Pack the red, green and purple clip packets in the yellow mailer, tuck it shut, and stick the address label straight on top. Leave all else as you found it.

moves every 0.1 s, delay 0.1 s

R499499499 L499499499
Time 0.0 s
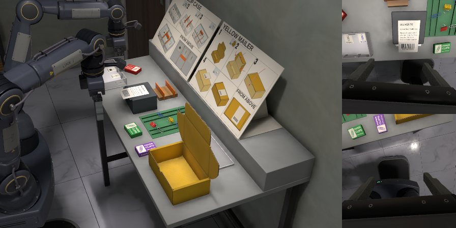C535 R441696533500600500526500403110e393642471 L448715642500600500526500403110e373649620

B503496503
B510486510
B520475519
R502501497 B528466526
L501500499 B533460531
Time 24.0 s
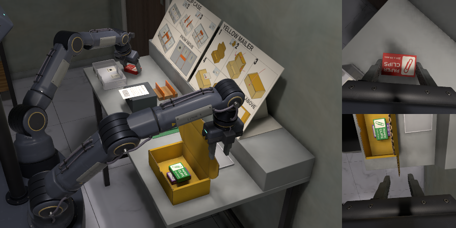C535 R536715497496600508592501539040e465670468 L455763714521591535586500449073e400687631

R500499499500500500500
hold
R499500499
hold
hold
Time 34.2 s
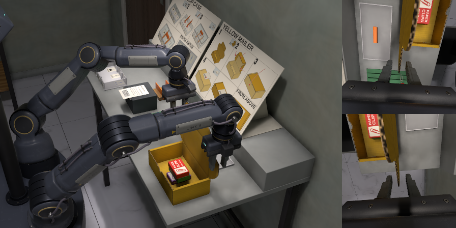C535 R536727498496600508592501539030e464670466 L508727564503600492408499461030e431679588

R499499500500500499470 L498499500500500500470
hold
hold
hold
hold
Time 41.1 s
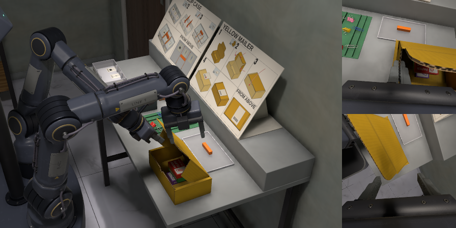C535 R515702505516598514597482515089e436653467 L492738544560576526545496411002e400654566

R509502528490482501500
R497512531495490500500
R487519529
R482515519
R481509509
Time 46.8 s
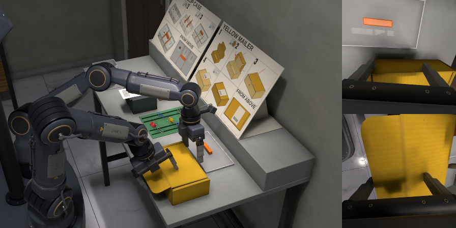C535 R492752512533593514586464536110e427652459 L520752541506599484538483409108e440688570

R502497501497500507490
R504497502498500505500
R505497503499500501480
R504494502502500494500
R504490502505500487478
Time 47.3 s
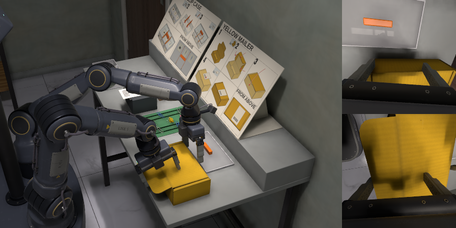C535 R493751513527596511588471538103e428652460 L521752542507599485539483409108e440688570

R507487504506501486500
R508486505505500489493
R511485507504500493500
R514486508502500497492
R519487509499500502500
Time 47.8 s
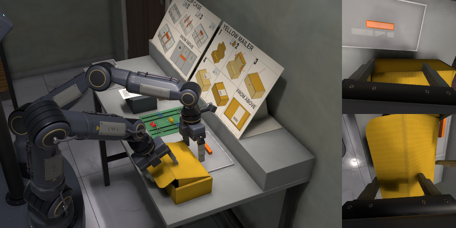C535 R496744514544588518581453535083e424652455 L521752542508599485540483410108e440688570

R521493510497501507500
R522501510496501510500
R519507509495500512500
R512509506495500514500e525503531
R504506503495501514505e520504524
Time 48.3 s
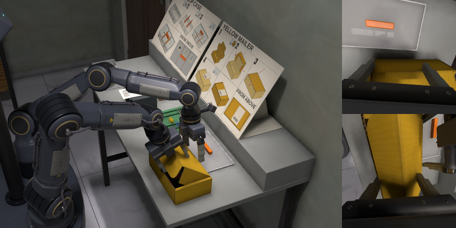C535 R506742518532594513586466537080e434652467 L521752542508599485540483410108e440688570

R500507501495500514500
R498510500495500514500
R495511498495500512500
R495509498496500510500
R494508498497500508500
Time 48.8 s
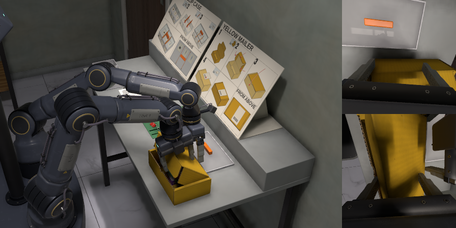C535 R506743519514599506591485539086e440654473 L520752541507599484539483409108e440688570

hold
hold
hold
L503496503
L507491508
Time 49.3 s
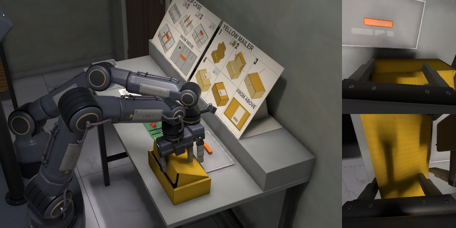C535 R505744518510599505591489539085e441655474 L520752541507599485539483409108e441689570

L501483516500500500500
R498503499499501502504 L491476523500499500488
R495505498498500505500 L482471528
R492507496496499508509 L477470531500500500477
R491508496496499509500 L475470532
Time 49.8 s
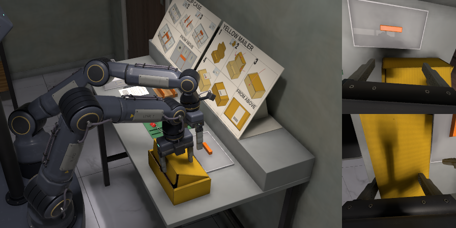C535 R505745518507600503592492539086e442655475 L517740553507599484539483410100e434680578

R492508496496500509500 L476472530500500500488e477479524
R495506498497500506500 L481478523
R495507498497500505500 L486484516
R495506498 L492491508
hold
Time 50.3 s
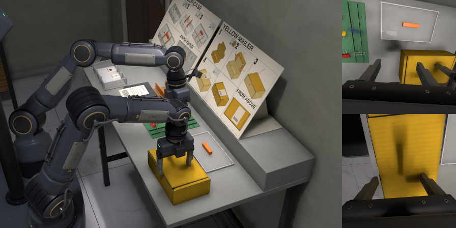C535 R503748517497600499592504540095e446657477 L507728565507598484539483410080e425672586

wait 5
L499500499
hold
hold
hold
R498491498499500501497
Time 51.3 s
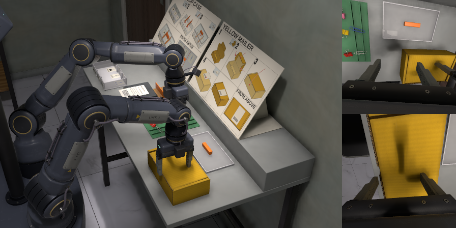C535 R502748517497600499592503540095e445657477 L507728565507599484539483409080e425672586

R501478496500500500500
R510467493503500495477
R516466490504500491465
R516471490504501491500
R512479492503500493500
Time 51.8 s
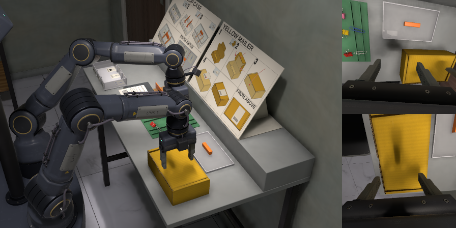C535 R507734513505600502591494540072e440654471 L507728565507599484539483409080e425672586

R507489496
R502496499
R499499500
hold
hold
hold
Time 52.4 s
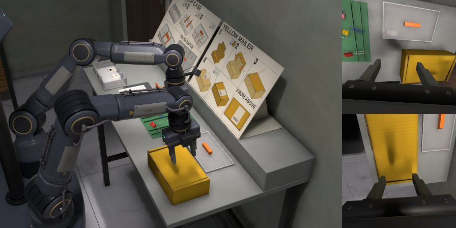C535 R510731512509599504591490540060e439654469 L507728565507599484539483409080e425672586

B496500500
B484500501
B469499502
B457499503
B450499503
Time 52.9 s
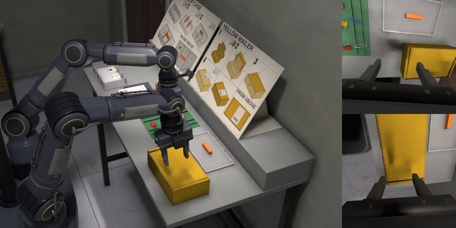C535 R499730507509599504591490540060e428654464 L496728561507599484539483410080e413672581

B451499502
B457499502
B470499502
B486499501
hold
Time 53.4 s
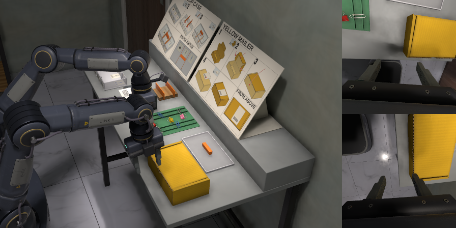C535 R481730500509599505591490541060e412654457 L477728554507599485540483410080e396672574

hold
hold
hold
hold
hold
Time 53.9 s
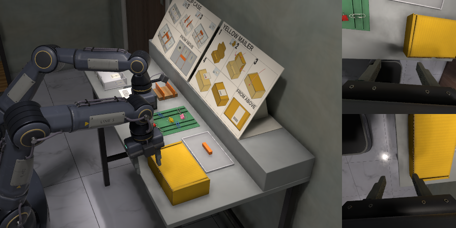C535 R482731500509599504591490541060e412654457 L478728554507599485540483410080e396672574

hold
R510497501500500499490 L501501514501494496497
R522495503501500499476 L504503529501486492492
R530494505501500498500 L506503545501479488500
R534493504501501498461 L505504556501474484492
R535493504501501498500 L500502565500472481500
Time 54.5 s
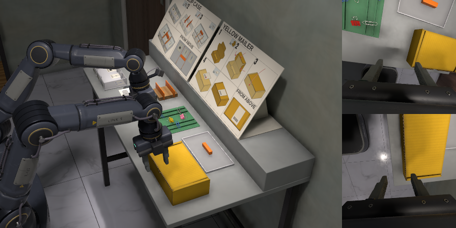C535 R493729502511599505590488541038e419657463 L481730569524597490558477422067e386667580

R536493504501500497477 L494501569500470480494
R536493505 L485499569498470478500
R534493504501501498493 L478498567497471477494
R527494503501501498500 L469496562495473476500
R520496502 L461493557493474474493
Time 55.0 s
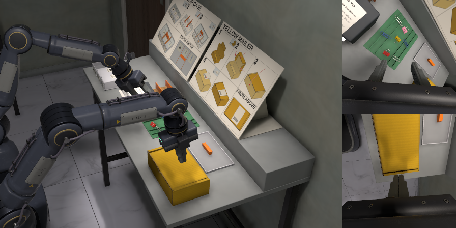C535 R512725504514599507591484539000e432666470 L474731606560579510576447462055e363658587

R510498501500500498500 L456490545492477474500
L454489536492479475495
L459490525493484479500
L466492515494489484500
L472493509495492487500e474500500
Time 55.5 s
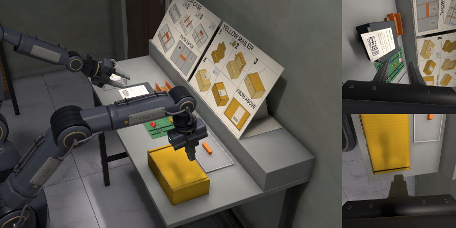C535 R516724504516598507590483539000e434668471 L452726626582550528552415499043e339655589

L474492507495493488497
L475492504495494488500
L477494503495494489500
L486496501497496493500
hold
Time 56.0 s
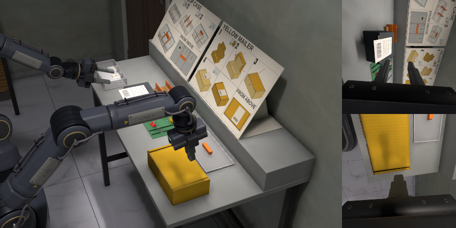C535 R516725504516598507590483539000e434668471 L439723629587535534532406512040e331654584

hold
hold
hold
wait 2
R500499498
hold
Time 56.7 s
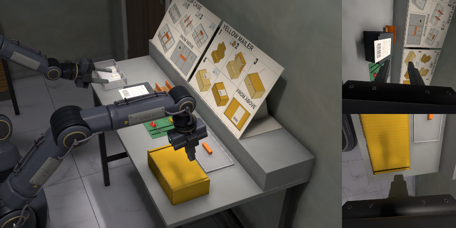C535 R516724504516598507590483539000e434668471 L439722629587534535532406512040e331654585

R499499499
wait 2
L500510499501501497497
L501521500502501495500
L502528501503500493500
L502530500503500492492
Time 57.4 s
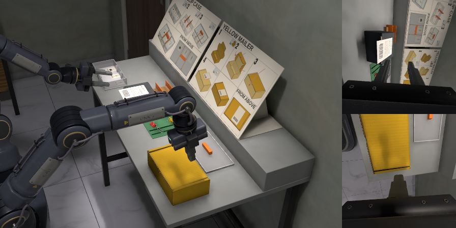C535 R516724504516598507590483539000e434668471 L439729629589529534527404510037e336657592

L502531500503500492500
L503530500503500492496
L508525502503500493500
L513516505502500494496
L516508506502500496500
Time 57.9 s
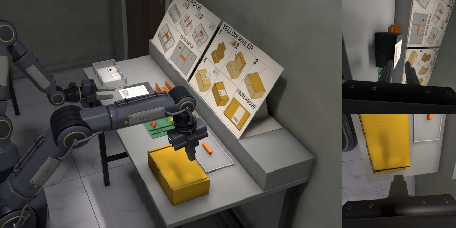C535 R516724504516598507590482539000e434667471 L443744630592514536513401505023e350669610

L517503505501500497497
L517501505501500498500
L513500505501500498500
L507499503
hold
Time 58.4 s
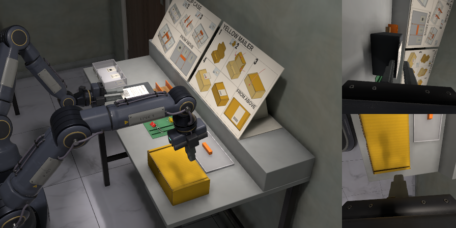C535 R516724504516598507590483539000e434667471 L451746633593509536508400503020e356674614

hold
L499499499500500500480
hold
hold
hold
hold
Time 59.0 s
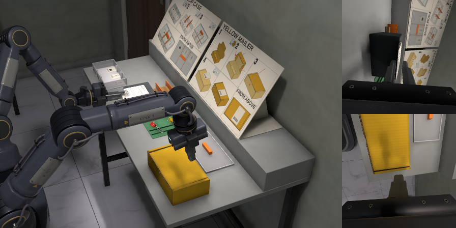C535 R516724504516598507590483539000e434667471 L451746633593509536508400503000e356674614

hold
hold
hold
L496489498
L492478496500500501500
L492469488499500502500
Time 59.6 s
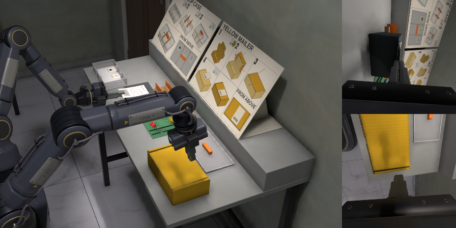C535 R516724504516598507590483539000e434667471 L451743633593509536508400503000e353670611

L497464480499500502500
L505467469
L513473458500500501500
L521485448
L525497442
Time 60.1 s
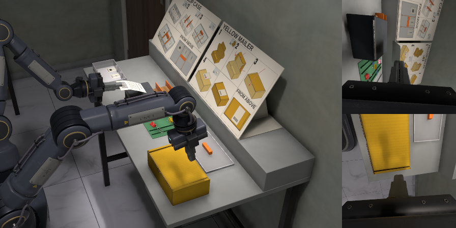C535 R516724504516598507590483539000e434668471 L453727617593512536511401504000e349660598

L528502439500499500500
L529502438
L528502440500499500500
L528502439
L527502440499499501500
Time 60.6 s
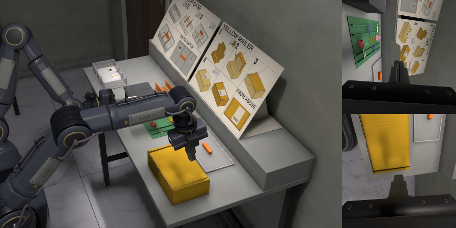C535 R516724504516598507590482539000e434667471 L469728584592512537512401504000e373665593

L528501439
L528501439
L528502439
L528502439500499500500
R499500502 L528501440
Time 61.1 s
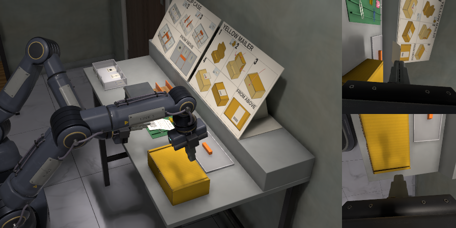C535 R516724504516598507590482539000e434667471 L484730551591514538513401505000e397673574

R499506509500500501500 L526502442e531523460
R499512518 L525504444500500500500e528525461
R500515523499500501500 L520511455
R500516525 L513517465
R500516525499500501500 L507521478
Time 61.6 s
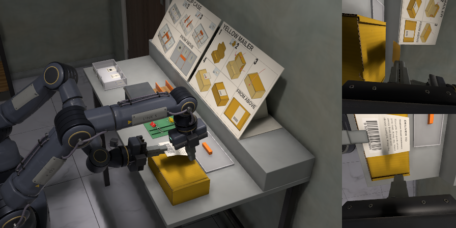C535 R517730512514599506591484539000e437671477 L498734521591514539513401506000e410685554

R499515525 L503521485
R499514522500500501500 L499518493
R499511518 L496513497
R499507511 L497507499
hold
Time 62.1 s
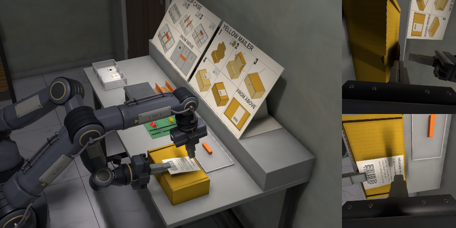C535 R517738523512599506591486540000e440676484 L498744515591514539513401505000e413691549

hold
hold
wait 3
R498499501 L498499501
hold
L499499501
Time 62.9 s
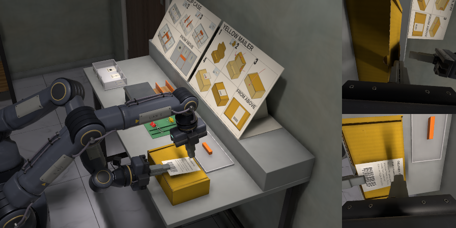C535 R517738523513599506591486539000e440676484 L498744516591514539513401506000e413691549

hold
hold
R499509500
R499518500
R499520500
R499517501
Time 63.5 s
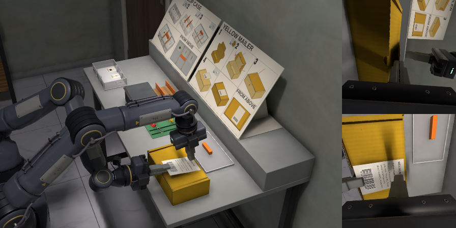C535 R517743523513599506591486539000e441677483 L498744516591514539513401506000e413691549

R498513501
R498508501 L499499500500500500514
R498504500 L499498500
L499497500
hold
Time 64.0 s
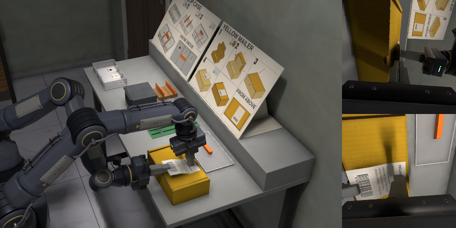C535 R517748524513599506591486539000e441677483 L499744516591514539513401505000e413691549

hold
hold
L497499500
L489499496
L479498492
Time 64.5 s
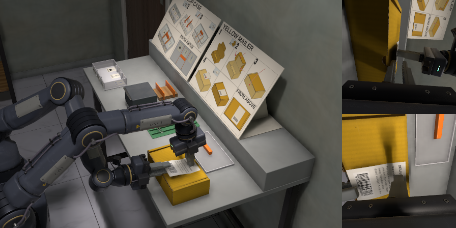C535 R517748524513599506591486539000e441677483 L498743516591514539513401505014e413690549

L472496492
L471493497500499500511
L472486509
R498501500499500500510 L473480522500500500521
R495493499499500501500 L476477531
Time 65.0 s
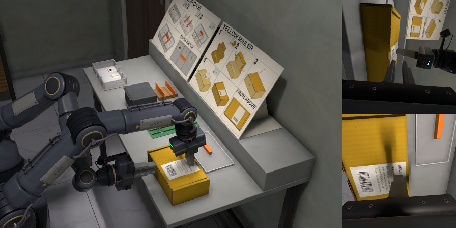C535 R517748524513599506591486539000e441677484 L483739516591514539513401505026e407681553

R490486496499500502521 L477476531500499500508
R480487492498500505500 L481480526
R471495488496500508528 L485485521
R471504488496500509500 L492492512
R477508490497500507500
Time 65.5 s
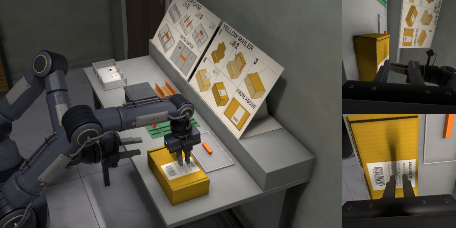C535 R508745520504600501592496540028e437673481 L474729529591514539513401505041e398672563

R487510494498500504500 L499499500
R495510498e500502504
R498507500501500499500
R498503500502500497500
R499503501502500497500
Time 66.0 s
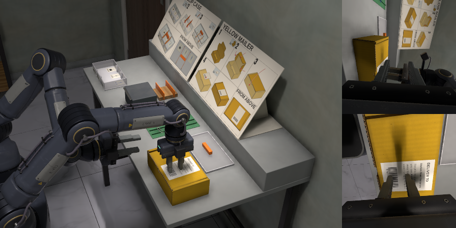C535 R503748517501600501592499540028e436671480 L473729530591514539513401505041e398672563

R499503501501500496500
R499502500501500496500
R498502500502500497500
R498503500501500498500
hold
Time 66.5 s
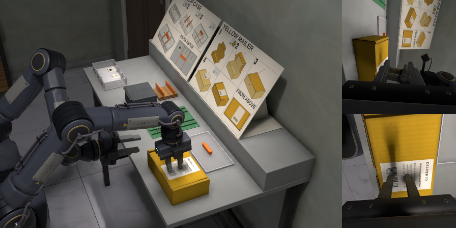C535 R503748517507600503591492540027e433668478 L473729530591514539513401505041e398672563

hold
R499492500499500502500
R499480499499500503511
R501468496
R502461492501500499525
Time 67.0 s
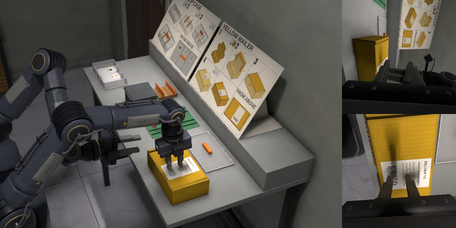C535 R503743517505600502592495540028e433668478 L473729530591514539513401506041e398672563

R504458489502500496500
R504458487502500495526 L499499500
R503465489502500496500
R502476493501500497500
R501487496
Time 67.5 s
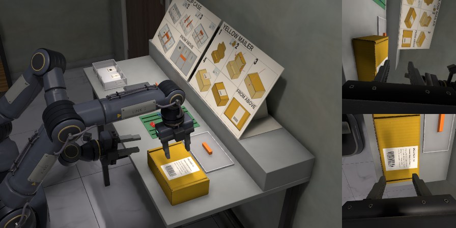C535 R506723511512599506591487539059e429664472 L473729529591514539513401505041e398672563

R500495499500500499500
hold
hold
hold
hold
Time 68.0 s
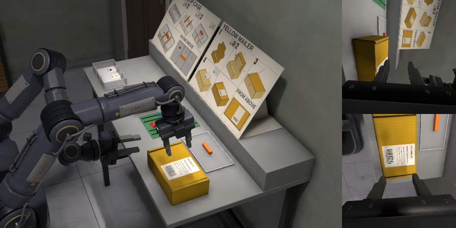C535 R506721510513599506591486539059e428663472 L473729529591514539513401505041e398672563

hold
hold
hold
hold
hold
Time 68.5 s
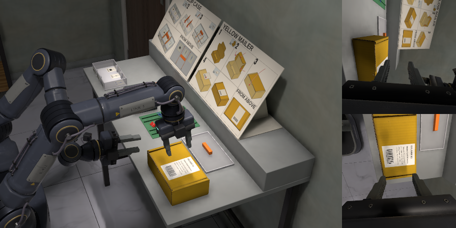C535 R506721510513599506591486539059e428663472 L473729529591514539513401505041e398672563

done
